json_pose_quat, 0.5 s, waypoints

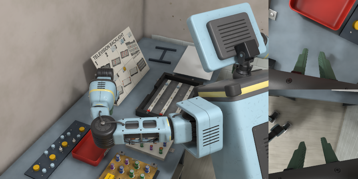R 439 -261 143, 1 0 -100, 85 -52 1, 36. L 493 451 81, 0 -1 -100, 63 78 0, 25. Base. Camera -576 804 1025, 74 -34 -59, -42 -91 1
{"right": {"position": [0.439, -0.261, 0.143], "rotation": [0.004, 0.872, 0.489, 0.003], "gripper": 0.036}, "left": {"position": [0.493, 0.451, 0.081], "rotation": [0.003, 0.331, 0.944, -0.003], "gripper": 0.025}, "base": [0.000, 0.000, 0.000]}

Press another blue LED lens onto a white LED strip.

{"left": {"position": [0.457, 0.607, 0.071], "rotation": [0.003, 0.331, 0.944, 0.000]}}
